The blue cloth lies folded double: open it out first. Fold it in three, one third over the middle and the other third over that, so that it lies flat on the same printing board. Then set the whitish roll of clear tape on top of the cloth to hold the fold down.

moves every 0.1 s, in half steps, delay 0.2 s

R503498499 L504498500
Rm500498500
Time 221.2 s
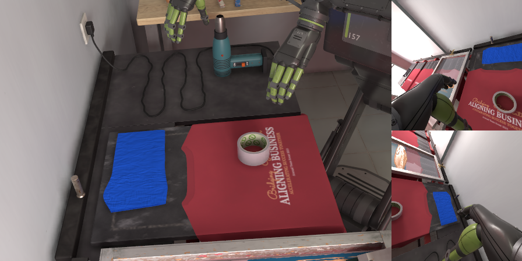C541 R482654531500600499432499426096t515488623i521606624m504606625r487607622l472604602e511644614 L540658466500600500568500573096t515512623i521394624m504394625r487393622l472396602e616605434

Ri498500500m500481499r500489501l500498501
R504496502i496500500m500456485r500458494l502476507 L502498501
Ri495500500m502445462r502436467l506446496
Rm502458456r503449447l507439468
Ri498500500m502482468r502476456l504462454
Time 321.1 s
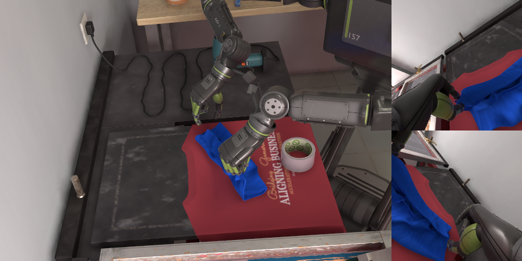C541 R490716501491600496412490453023t515520624i515573625m506544574r490540566l478540559e497652588 L508707444505600501596495529001t516468625i518449626m507455563r490457556l478458551e604652430

R506542496497500505500t500504499i500496499
R503530499t500502500i500499500
R502514501t500504499i500495499
R502502501t500499500i500501500
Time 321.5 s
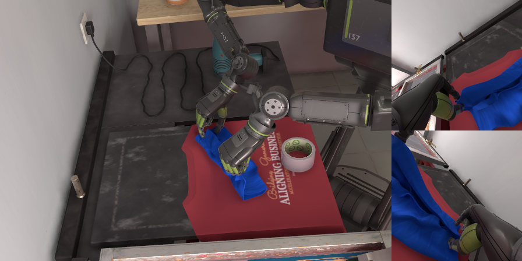C541 R490725499486599493413484454017t515524624i515569625m506544574r490540566l478540559e497656584 L508707444505600501596495529001t516468625i518449626m507455563r490457556l478458551e604652430

Rt500499500
Rt500503501i500497501
Ri500497500
Ri500496500
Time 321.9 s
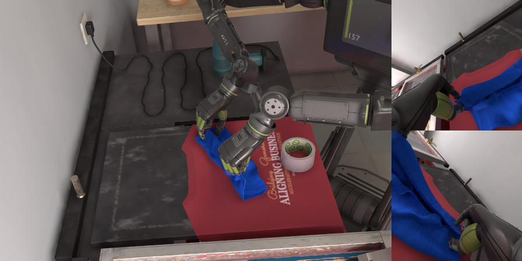C541 R490726499486599493413484454017t515524624i515569625m506544574r490540566l478540559e497656584 L508707444505600501596495529001t516468625i518449626m507455563r490457556l478458551e604652430

Rt500505500i500495500
Rt500505499
Rt499505500i500495500
Rt499505500i500494500
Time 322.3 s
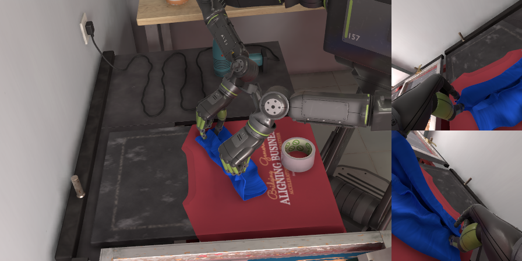C541 R490726499486599493413484454008t516531625i515563626m506544574r490540566l478540559e497656584 L508707444505600501596495529001t516468625i518449626m507455563r490457556l478458551e604652430

Ri501494500
Rt500505500i501494500
Rt500505500i501494500
Rt500505500i500494500
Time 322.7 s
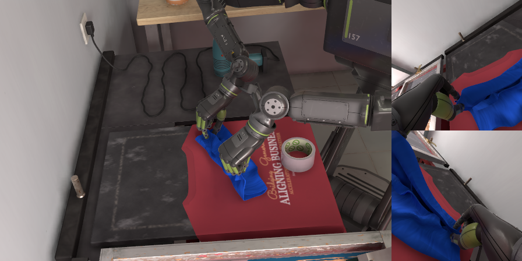C541 R490726499486599493413484454000t515535625i516557626m506544574r490540566l478540559e497656584 L508707444505600501596495529001t516468625i518449626m507455563r490457556l478458551e604652430

Rt500506499i501492498
Rt500508499i501491497
Rt501508498i501494498
Rt501514496i502489497m500500498r500500499l501500499
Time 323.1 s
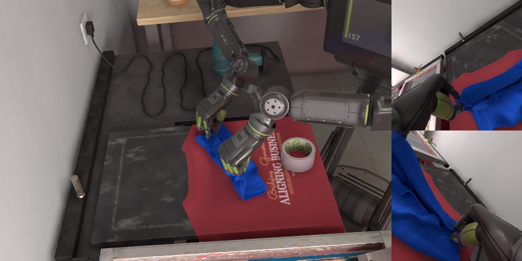C541 R490726499486599493413484454000t515535626i516553626m506544574r490540566l478540559e497656584 L508707444505600501596495529001t516468625i518449626m507455563r490457556l478458551e604652430

Rt502519493i503484494m500500497r500500497l501500497
Rt502521493i503482493m500500497
Rm500500497r500500497
Rm500500497r500500497l500500498
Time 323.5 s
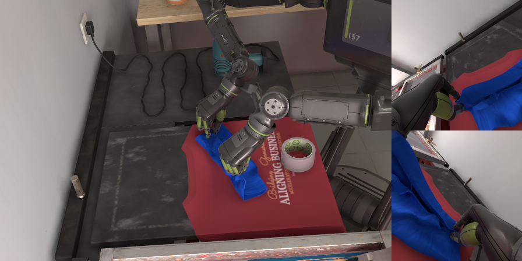C541 R490726499486599493413484454000t515536626i517553626m506544572r490540564l479540557e497656584 L508707444505600501596495529001t516468625i518449626m507455563r490457556l478458551e604652430

Rm500500497l501501498
Rm500500497r500500497l501501498
Rm500500497r500501497l500501498
R504482502501500498500m500500497l500500498 L503494499
R505460504502498496500m500500497r500501497l500500498 L503492499
R504440506503498493500l500501498 L503492499
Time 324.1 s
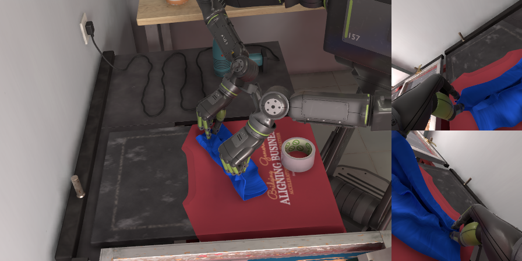C541 R490726499486599493413485454000t517537626i520553626m506544566r490541559l479541553e497656585 L508707444505600501596495529001t516468625i518449626m507455563r490457556l478458551e604652430

R505430509504498491500m500501498r500501498 L502492501
R507426508505496494500 L503488499
R507428508505496494500r499502499 L503484499500502500500
R506428505506498492500 L503466497
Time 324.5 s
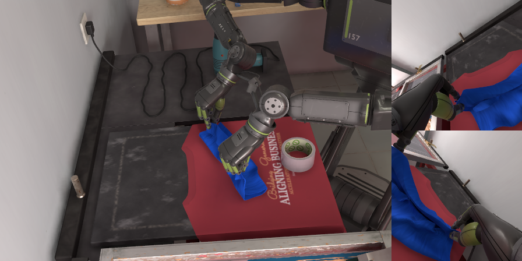C541 R491715501491599495413490453000t517537626i520553626m506544564r490542556l478542551e498652588 L508706444505600501596495529001t516468625i518449626m507455563r490457556l478458551e604652430

R506430505504498491500e501470507 L507444499
R509432504504498491500 L511432501501500498500
R511434505505498494500 L513432501
R513432506505498494500 L514434502e505478498
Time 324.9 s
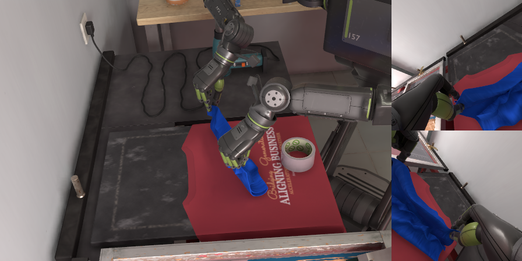C541 R492699503497600498413497450000t517537626i520553626m506545563r490543556l478542551e498646591 L508699444505600501596495528001t516468625i518449626m507455563r490457556l478458551e604648430

R517428506506496492500e501474498 L517434501e506474496
R522430506506496492500 L522434504501502498500e509470495
R526430505504498491500 L526430505
R531434505504498491500 L530434507
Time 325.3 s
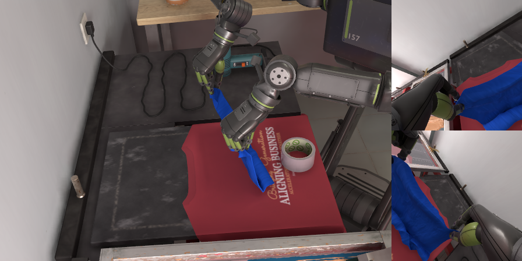C541 R496682504503600503415504448000t517537626i520553626m506545563r490543556l478542551e499639591 L511682444506600501596494528001t516468625i518449626m507455563r490457556l478458551e606639428

R532436506506498492500 L532436508501500498500
R538438509506498492500 L538438509
R544442509506496492500 L544442509
R547448508505498494500 L548448511501502498500
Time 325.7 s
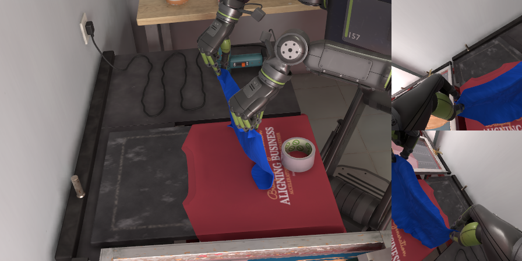C541 R501670506509599506416511447000t517537626i520553626m506545563r490543556l478542551e498635589 L517670445507600502596493527001t516468625i518449625m507455563r490457556l478458551e609634427

R547452508503498493500 L548454511
R542462508503498493500 L544462509501500498500
R536474508504498495500 L535474510
R522484506503498497500 L522484506
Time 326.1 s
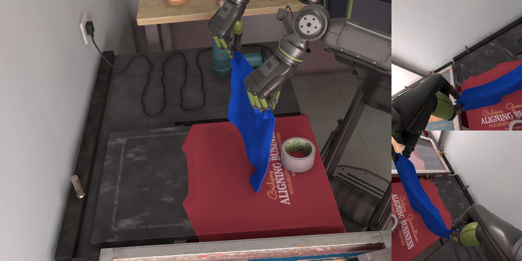C541 R511659508514598510417517446000t517537626i520553626m506545563r490543556l478542551e498629586 L526659448507600502596492527001t516468625i518449625m507455563r490457556l478458551e615628424

L510492502
R503498499501500498500
hold
hold
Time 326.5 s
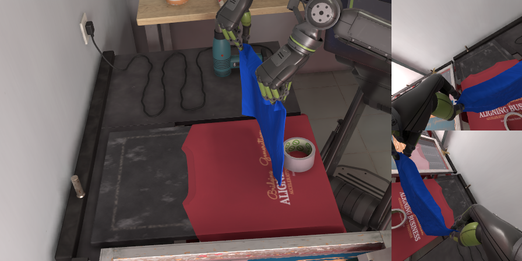C541 R516655509517598512419520446000t517537626i520553626m506545563r490543556l478542551e498627584 L531655449508600502596492527001t516468625i518449625m507455563r490457556l478458551e618626423

hold
hold
hold
hold
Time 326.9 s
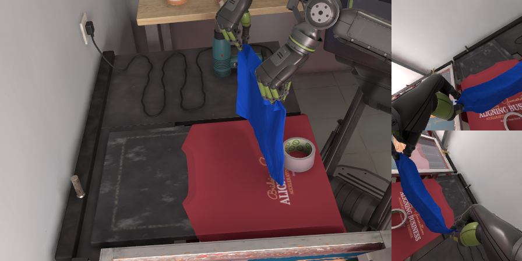C541 R516655509518598512419521446000t517537626i520553626m506545563r490543556l478542551e498627584 L531655449508600502596492527001t516468625i518449625m507455563r490457556l478458551e618626423

hold
hold
hold
hold
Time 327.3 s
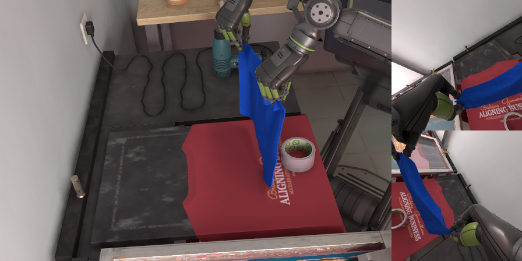C541 R516655509517598512419521446000t517537626i520553626m506545563r490543556l478542551e498627584 L531655449508600502596492527001t516468625i518449625m507455563r490457556l478458551e618626423

hold
hold
hold
hold
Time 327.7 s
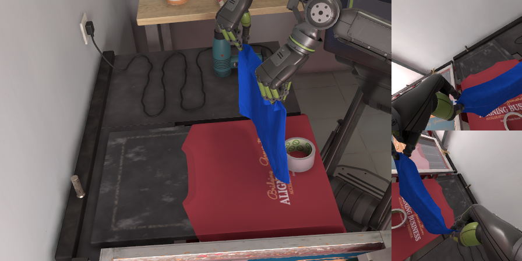C541 R516655509517598512419521446000t517537626i520553626m506545563r490543556l478542551e498627584 L531655449508600502596492527001t516468625i518449625m507455563r490457556l478458551e618626423

hold
hold
hold
hold
